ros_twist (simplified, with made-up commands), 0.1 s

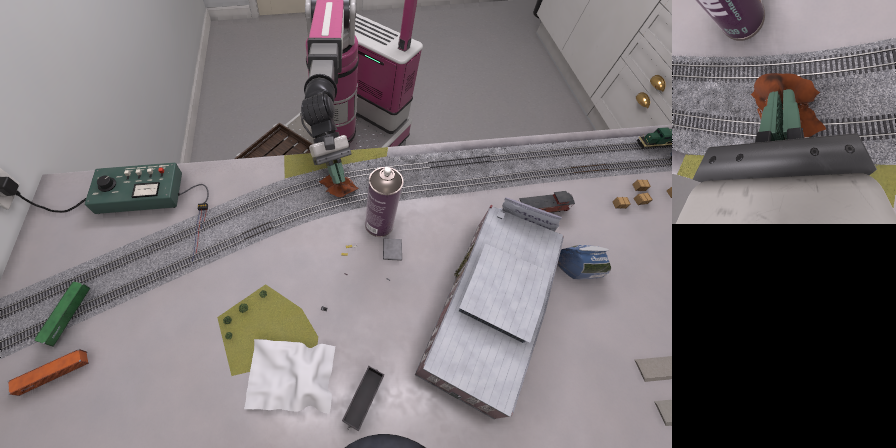R 552 551 37, 36 66 -66, 88 -47 1, 4. Camera 1014 952 832, -38 -34 -86, -64 77 -2

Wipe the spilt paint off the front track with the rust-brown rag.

twist: {linear: {x: 0.000, y: 0.000, z: 0.000}, angular: {x: 0.00, y: 0.00, z: 0.00}}
gripper: {position: 0.000}
